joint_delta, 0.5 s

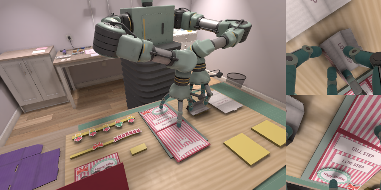R joints 91 25 -112 104 -120 87 -32, 465 -117 39, -1 -7 -100, -7 -100 7, 142, tips 0 -81 147, 70 40 147, -70 40 146. L joints 82 19 -100 112 -149 99 63, 469 30 53, 28 -1 -96, 96 -6 28, 42, tips 0 28 147, 24 -17 147, -24 -17 147. Torso joints 377. Base. Camera 850 -472 459, -76 37 -53, 47 88 -6

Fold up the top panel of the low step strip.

R499486501451516496460500t500500500i500500499m500500500 L498500494522482509520555t500527500i528491498m468491497 B500500500
